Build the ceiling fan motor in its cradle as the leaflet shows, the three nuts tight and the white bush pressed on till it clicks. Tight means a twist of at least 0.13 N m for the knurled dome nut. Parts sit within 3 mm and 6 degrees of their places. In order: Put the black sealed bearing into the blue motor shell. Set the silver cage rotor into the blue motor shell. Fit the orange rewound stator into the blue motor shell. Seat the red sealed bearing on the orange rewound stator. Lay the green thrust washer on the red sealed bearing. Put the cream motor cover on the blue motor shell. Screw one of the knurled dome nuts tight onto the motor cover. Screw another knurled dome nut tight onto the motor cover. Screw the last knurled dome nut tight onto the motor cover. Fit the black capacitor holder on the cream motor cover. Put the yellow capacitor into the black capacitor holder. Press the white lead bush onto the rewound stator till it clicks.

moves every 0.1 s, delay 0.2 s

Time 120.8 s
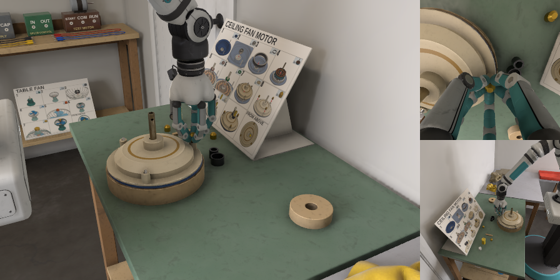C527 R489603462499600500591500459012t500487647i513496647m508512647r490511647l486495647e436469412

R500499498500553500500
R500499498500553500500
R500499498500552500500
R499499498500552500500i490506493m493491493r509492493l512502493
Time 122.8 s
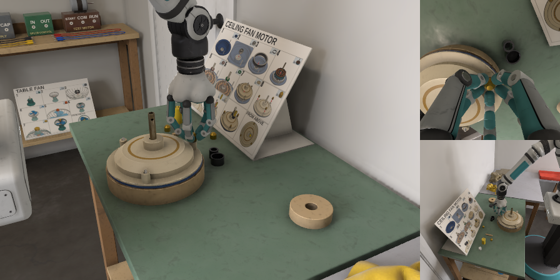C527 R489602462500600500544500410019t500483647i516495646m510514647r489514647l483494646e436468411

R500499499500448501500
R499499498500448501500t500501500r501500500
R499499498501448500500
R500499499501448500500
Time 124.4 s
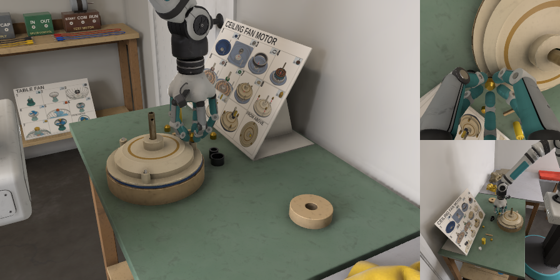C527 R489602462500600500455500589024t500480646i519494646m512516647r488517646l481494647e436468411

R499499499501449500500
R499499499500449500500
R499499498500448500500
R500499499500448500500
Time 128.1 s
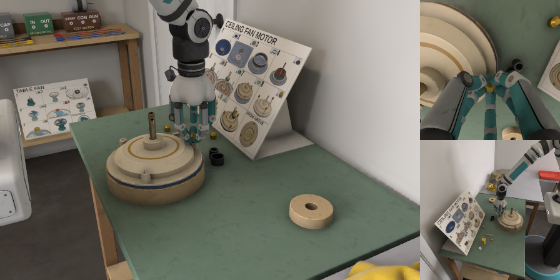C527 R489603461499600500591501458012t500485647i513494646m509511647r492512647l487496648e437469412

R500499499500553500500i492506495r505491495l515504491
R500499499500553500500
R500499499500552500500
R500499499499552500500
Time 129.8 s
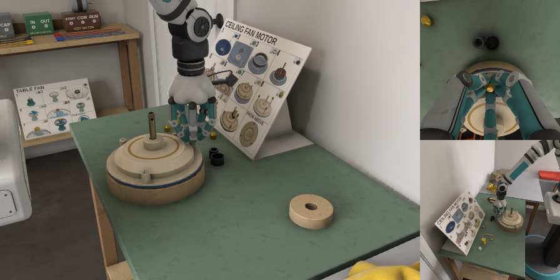C527 R489602462500600500454500411016t500484647i514495646m509513648r491514648l485495649e436468411

R500499498500448500500t500496500i504498500m503503499r497504499l497499499
R500499498500449500500t500497500m503503500l496499499
R499499499501449500500i502499500r498503500l497499500
R499499499501448500500i501500500m501502500l497499500
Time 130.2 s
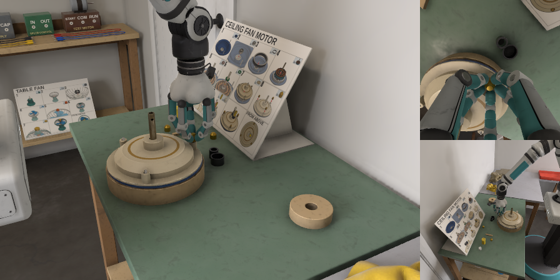C527 R489602462500600500529500404019t500482647i516494646m510513647r490515647l484495648e436468411

R500499498500448500500r500499500l499500500
R500500498500449500500
R499500499501449500500r500499500
R499499499501448500500
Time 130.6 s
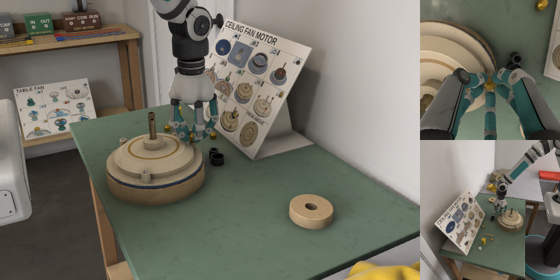C527 R489602461500600500588501453024t500481647i518493646m512516647r488517647l481494647e436468411

R500498499500448499500
R500499499500449499500
R499499499500449500500
R499499499500448500500
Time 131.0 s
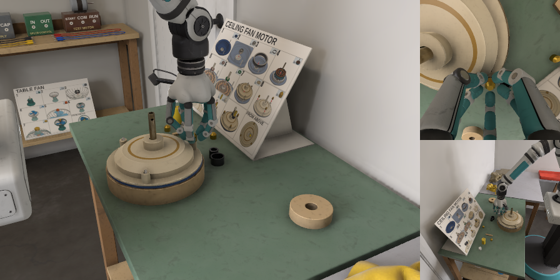C527 R489602461500600500596500528024t500481647i518493646m512517647r488517647l481494647e436468411

R500499499501448500500
R500499499501449500500
R500499498500449500500
R499499499500448500500
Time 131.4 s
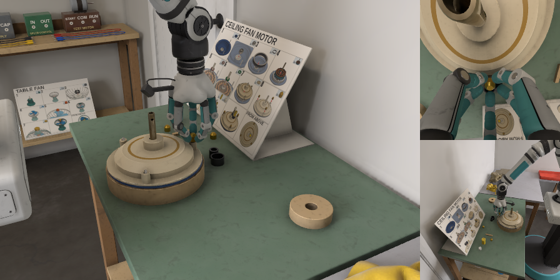C527 R489602462499600501548500588024t500481647i518493646m512517647r488517647l481494647e436468411

R499499499500448500500
R500499499501449499500
R500499499501449499500
R500499498500448500500
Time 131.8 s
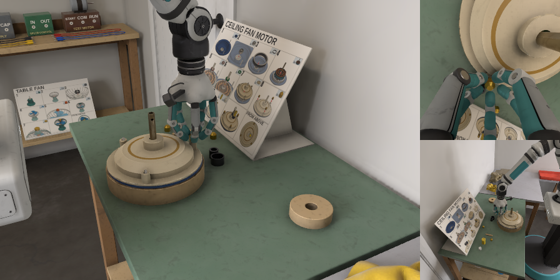C527 R489602461499600500472500596024t500481647i518493646m512517647r488517647l481494647e436468411

R499499499500448500500
R499499499501449500500
R499499499501449499500
R500499498500449499500
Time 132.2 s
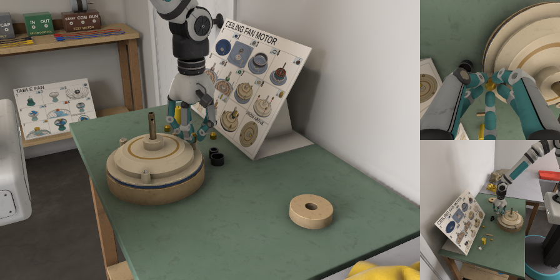C527 R489602461499600500418499557024t500481647i518493646m512517647r488517647l481494647e436468411

R500499499500448500500
R500499499500452500500
R500499499501470500500
hold
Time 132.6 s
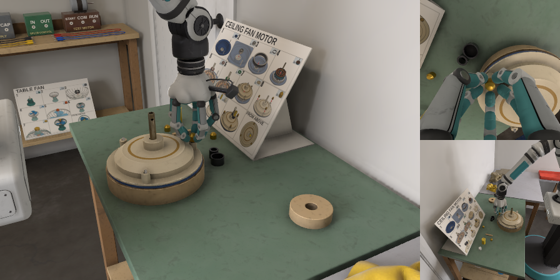C527 R489602461500600500402500483024t500481647i518493646m512517647r488517647l481494647e436468411

R499499498
hold
Rt500502500i499501500m499499500r501498500l503501499
R500500499t500505500i496502500m497496500r503495500l506502499
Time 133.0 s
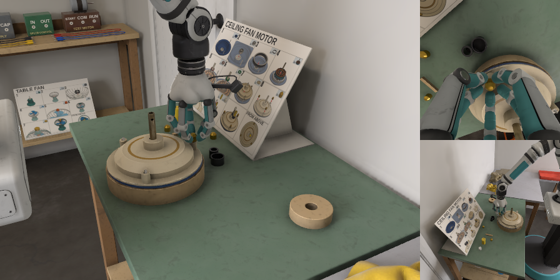C527 R489602462499600500414500448024t500481647i518493646m512517647r488517647l481494647e436468411

R499501499499500499500
R499502498t500505500i495502500m497496500r503495500l505501500
R499502498500503500500i495502500m497495500r503495500l500499500
R499501498500522500500t500500499i495502500m498497500r501499500
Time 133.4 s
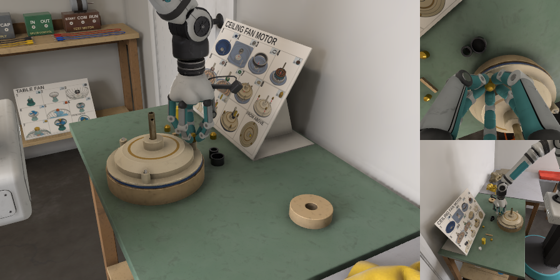C527 R489602461500600500414500449017t500484647i516495647m510514647r490513647l485495647e436468411

R499500498500542500500t500504498i496501498m497497498r503496497l505502498
R499500499500551500500t500507496i493502495m495494495r506492494l510504495
R500500499500553500500t500510495i491503493m493492493r507489492l513505493
R500500499500553500500
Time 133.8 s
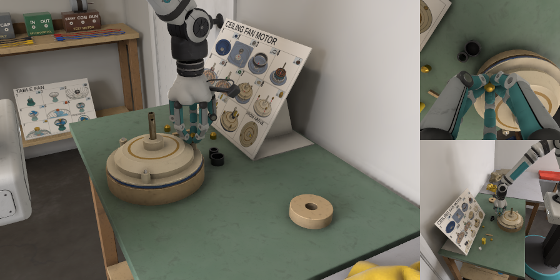C527 R489603461500600500402500478014t500484647i513495648m509512648r491512648l485495647e436469412

R499499499500553500500l511503494
R499499499500553500500t500508496
R500499499500553500500r505490494
R500499498500552500500
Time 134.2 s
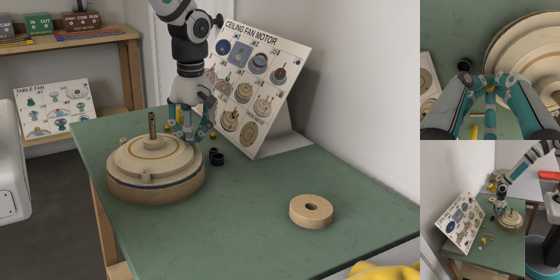C527 R489603461500600500417500555012t500486647i513495646m509511646r492512647l486496646e436469412

R500499498500552500500
R500499499500553500500
R499499499500553500500
R499499499500553500500
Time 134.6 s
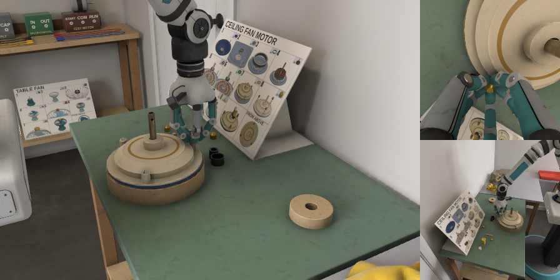C527 R489603461500600500481500598013t500486647i513496646m509512646r492512647l487495646e436469412

R500499499500552500500
R500499498500552500500r505489494l510503495
R499499498500553500500
R499499498500553500500
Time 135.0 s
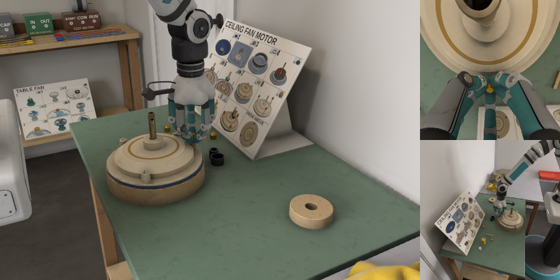C527 R489603461500600500549500587013t500486647i513496646m509512646r492512647l487495646e436469412

R499499498500553500500
R500499498500553500500
R500499498500552499500
R499499499500552499500r504488494
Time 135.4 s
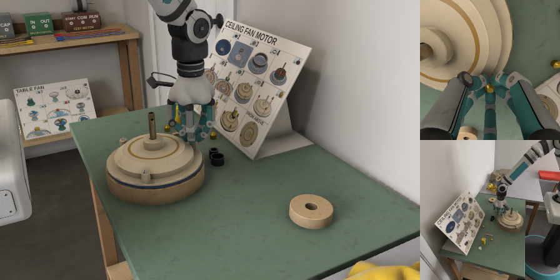C527 R489603461500600500599500516013t500486647i513496646m509512646r492512647l487495646e436469412

R499499499500553500500
R500499498501553500500
R500499498500552500500
R499499498500552500500r504489494l509505495
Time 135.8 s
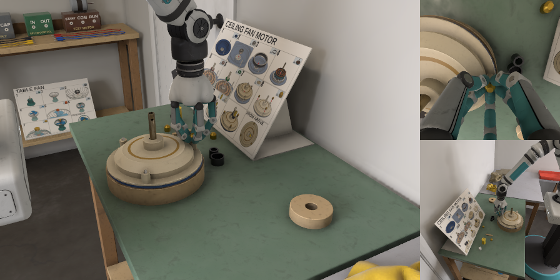C527 R489603462500600500586500449013t500486647i514496646m509512646r492511647l487495646e436469412

R499499499500553499500
R499499499500553499500
R499499498500553500500
R500499498500552500500
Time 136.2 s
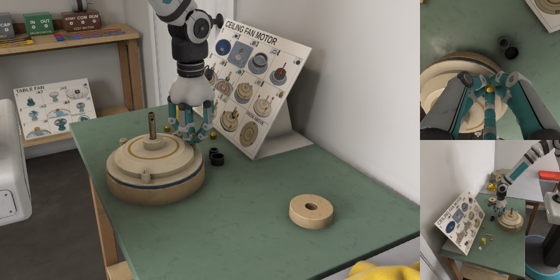C527 R489603461500600500514500401012t500486647i514495646m509512646r492511647l487495647e436469412

R500499498500538500500
R499499499500518500500
hold
hold
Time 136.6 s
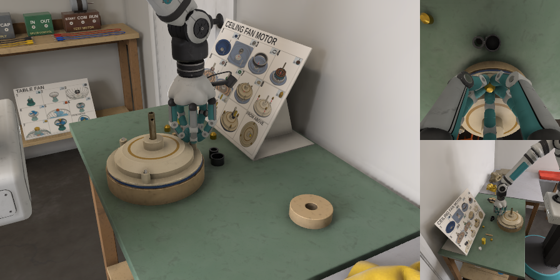C527 R489603461500600500446500416012t500485647i513495646m509512646r492511647l487495647e436469412

Ri491502495m494493495r504490494
R500497498t500504498i496501498m497496498r502495497l505502497
R500495498500496500500t500499500i500501500m499500500r500500501l500500501
R499495498500478500500i501500500m500501500r500501500l499500500
R499496499500459500500m501501500
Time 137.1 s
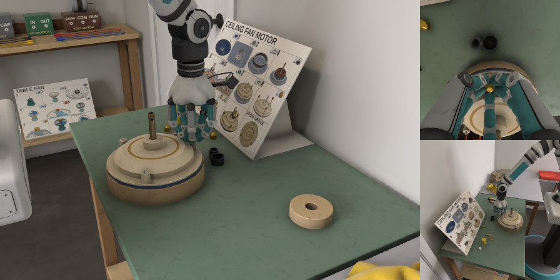C527 R489603461500600499442499418013t500485647i513495646m509512646r491511647l486495647e436469412

R499498499500450500500t500500499i501499500r500501499l500501499
R500500499501448500500t500499499i501499499m502501499r499501499l499500499
R500500499501448500500t500496499i503498499m502503499r497504499l496499499
R500499498500449500500t500496500m502503500r498503500l496499500
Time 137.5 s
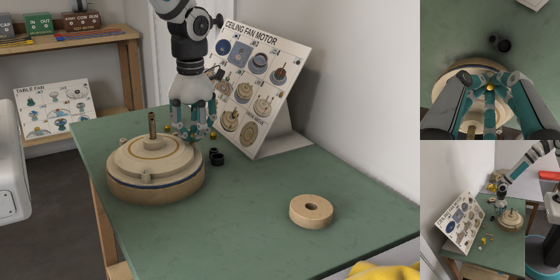C527 R489602461500600499490499400016t500483647i516495647m509513647r491512647l485495647e436468411

R499499498500449500500i502499500m501502500r498503500
R500499499500448500500m501501501
R500499499500448500500t500501500i500500501
R500499499500449500500t500501500
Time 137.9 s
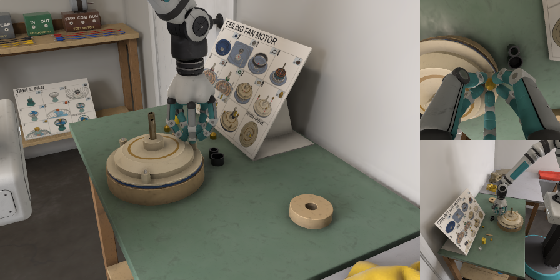C527 R489602461500600500571500429023t500480647i518494646m511515646r488515647l482494647e436468411

R499499499500449500500
R499499499500448500500
R500499499500448501500
R500499499500449501500
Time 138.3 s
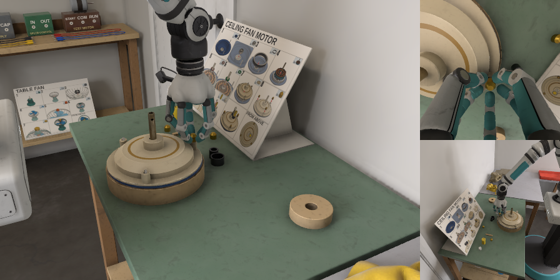C527 R489602461500600500600500500024t500480647i519494647m512516647r488516646l481494647e436468411

R500499499500449500500i501500500
R499499498500448500500
R499499499500448500500
R500499499500449500500
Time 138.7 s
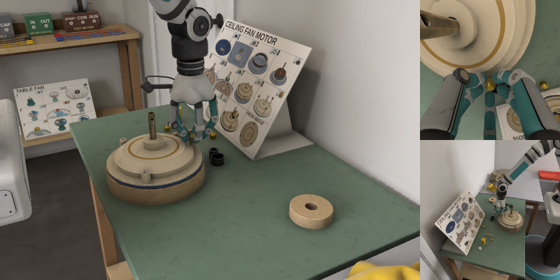C527 R489602461500600500571500570024t500480647i519494647m512516647r488516646l481494647e436468411

R500499499500449500500
R500499499500448500500
R499499499500448500500
R499499499500448500500
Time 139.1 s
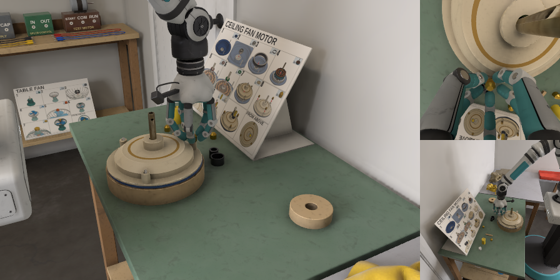C527 R489602461500600500511500599024t500480647i519494647m512516647r488516646l481494647e436468411

R500499498500449500500
R500499498500449500500
R500499499500448500500
R500499499500448500500
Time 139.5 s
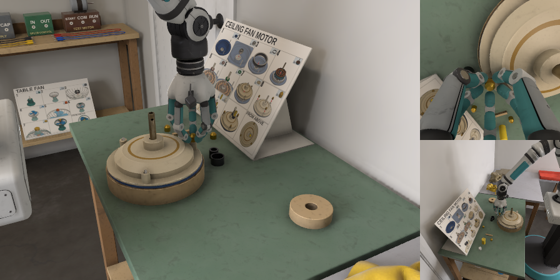C527 R489602461500600499430500572024t500480647i519494647m512516647r488516646l481494647e436468411

R499499499500449501500
R499499499500449501500
R499499499501448500500
R499499498501452500500
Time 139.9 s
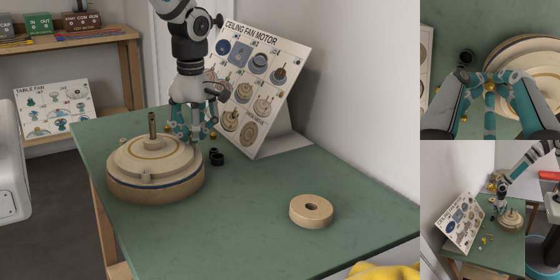C527 R489602461500600499400500501024t500480647i519494647m512516647r488516646l481494647e436468412

R500499498500470500500
hold
hold
R499499499
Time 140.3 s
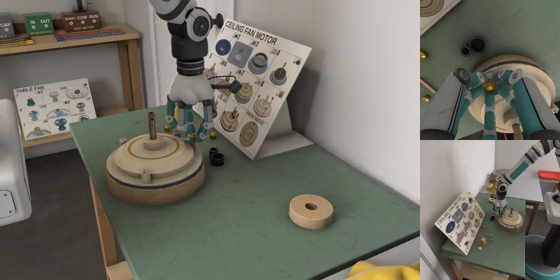C527 R489602461500600499415499448024t500480647i519494647m512516647r488516646l481494647e436468411

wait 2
R500500499t500503500i496501500m498497500r502498500l503501500
R500500499501500500500t500505500i495502500m497496500r503496500l505502500
R500501500t500505500i495502500m497496500
R500501500500503500500t500505500i495502500m496496500r503496500l505502500
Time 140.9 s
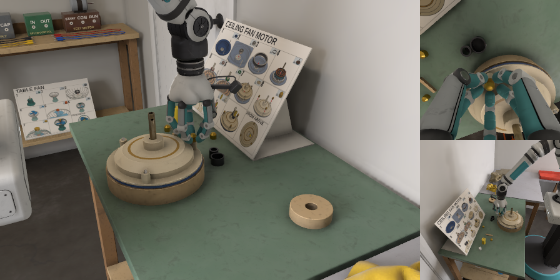C527 R489602461500600499415500448021t500482647i518494647m511515647r489515647l482494647e436468412

R499500499500522500500t500505500m496495500r503496500l506502500
R499499499500542500500t500503498i494502497m496495497r503496497l505502497
R499500499500551500500t500510494i484505490m490487490r509488491l515504490
R499500499500552500500t500517488i475508482m484480481r514481483l524507482
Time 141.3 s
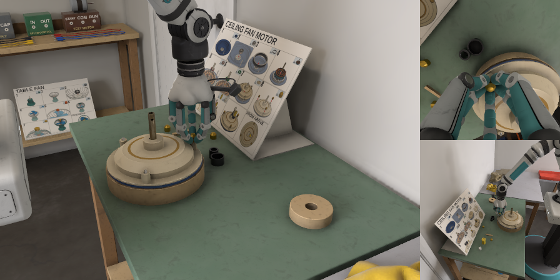C527 R489603462500600500405500469014t500486648i515495648m509512648r491512648l486496648e436469412

R499499499500553500500t500519487i474509480m483479480r515480482l526507480
R500498499500553500500t500518488m484480481r515481483l525506482
R500498499500553500500m484480482
R499498499500553500500i475510482l525505482
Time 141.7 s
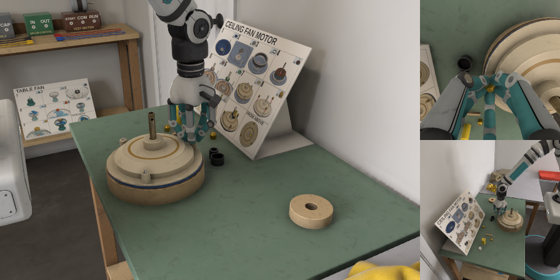C527 R489603462500600500407500537010t500487646i513495646m509510646r492510645l487497646e436469412

R499498499501552500500
R499498499501552500500
R499498499500553500500
R499498499500553500500
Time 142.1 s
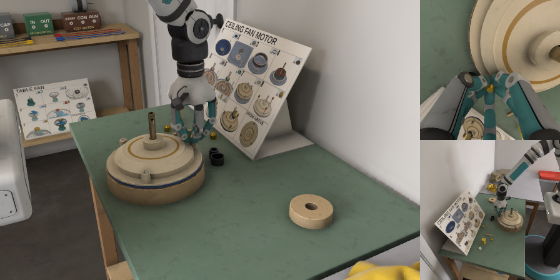C527 R489603462500600500461500592010t500487646i513496646m509510646r492510645l487497646e436469412

R500498499500553500500
R500498499500552500500r515482484l526504482
R500498499500552500500
R499498499501553500500
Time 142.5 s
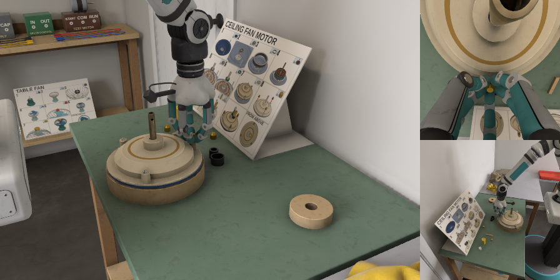C527 R489603461500600500548500588010t500487646i513496646m509510646r492510645l487497646e436469412

R499498499501553500500
R500497499500553500500
R500497499500551500500
R500498499501546500500i475508481m483481482l526503482
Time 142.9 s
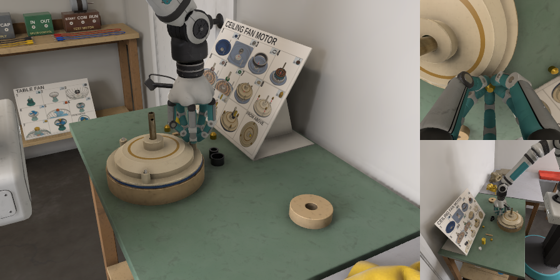C527 R489603461500600500593500536010t500487646i513496646m509510646r492510645l487497646e436469412

R500498499501542500500
R500497499500540500500t500515491i478507485m485484486r513485488l523501486
R500498500500539500500t500512493i482506488m487487489r510488491l519500489
R500498500500540500500m486488488l519500488
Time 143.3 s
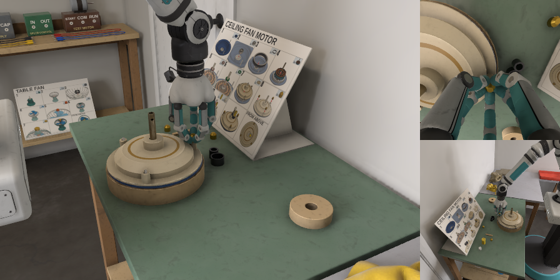C527 R489603461500600500592500460010t500487646i513496646m509510646r492511645l487497646e436469412

R500497499500540500500t500514491i480508486m483486486r510484488l522501486
R500498499500539500500t500516490i479510484m481484484r510481486l522505485
R500498499501540500500t500518489i477512482m478483482r510478484l524506483
R500497499501540500500r509477484
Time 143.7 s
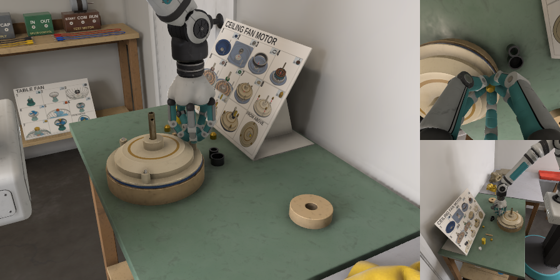C527 R489603462500600500559500419012t500487646i512494646m511509646r495513646l488494646e436469412

R500497498500540500500i480514484m476485482r507475483l526503482
R499497498500540500500i482515485m475486482r505473483l527499482
R499497498500539500500i484517485m474487482r502473484l528496482
R499497498500539500500t501516489i484519485m474488482r500471484l528495482
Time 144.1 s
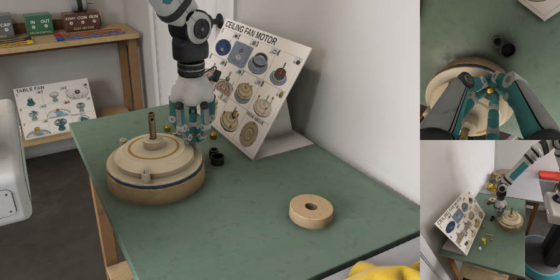C527 R489603462500600500496500400011t500488645i508491644m512507646r499515645l486500646e437469412

R499497498499536500500t501516489i486520486r498470484l528500481
R498497498499522500500t501516489i487520487m474489482r497469483l525505482
R496498499500508500500i482509486m484484484r508476483l518517484
Rt500515490i483502487m489486487r510477483
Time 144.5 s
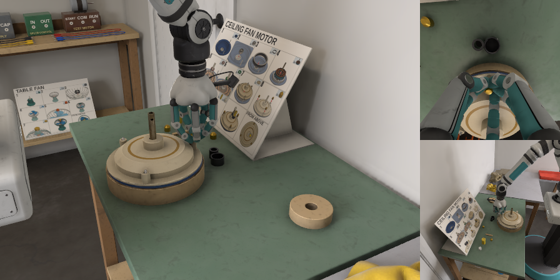C527 R491603461500600500446500416007t500489645i507497643m508506644r498515645l492488644e437469412

Ri486504489m492485487r511480485l518516485
R495499500
Rt500512492i487505490m491486488r510481485l519512486
R495498500t500505496i495502496m497493494r505488491l510508492
R494494500t500492501i510497503m506506501r495501499l495502499
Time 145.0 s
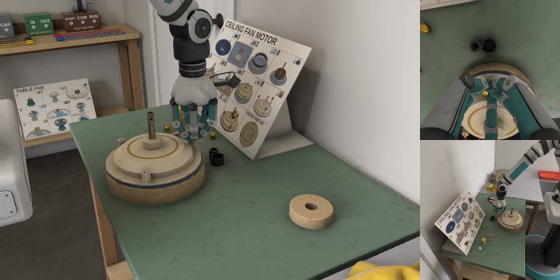C527 R491603461501600500443501418001t500491643i504499641m502505642r497511644l493490644e437469412

R494482500t500485503i519494505m512514504r490509502l486499502
R496473499t500485503i519494506m511514505r489509503l486500503
R499481499r492508503l490500503
Rt500496501i506498502r496504501l493503502
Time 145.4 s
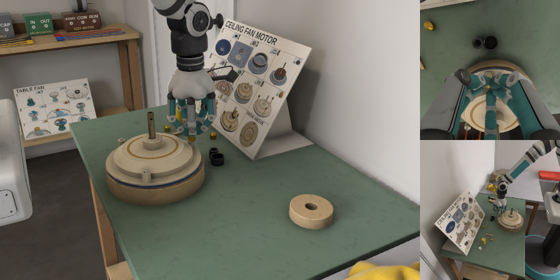C527 R489598462501600500443501418018t500482645i514495644m509513644r491515645l485489644e435467410

R500500499r498501500
Rl498503500
R500498500500496500500t500502500i498501500m499498500r501498500l502502500
R502495509500480500500t500503499i496502498m497496498r502497499l505502498
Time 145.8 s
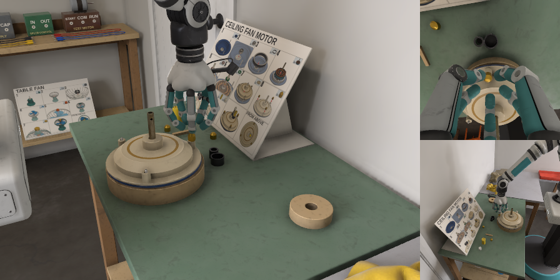C527 R489595462500600500443500418034t500475647i523492647m514520647r485520646l476491647e433466409

R505493518500463499500t500510496i487504494m492489494r508489494l513505494
R506495521500456499500t500502500i499500500m499500500r501499500l501501500
R505499520500456499500t500504499i495502498m497496498r503495498l505502498
R506503520501456499500t500496502i505498503m504505503r497504503l495498503
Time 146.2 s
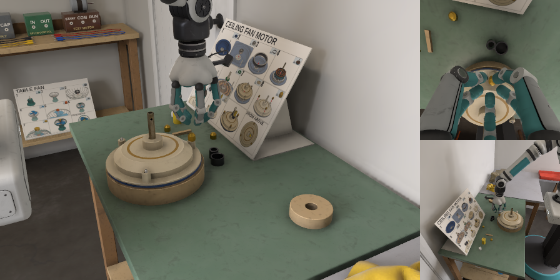C527 R491594466501600500469500405025t500479646i519494645m511515645r488517645l481494645e433467410

R506507520501456499500i504499502
R506509520500456499500m503504502
R506510520500456499500
R506511520500456499500
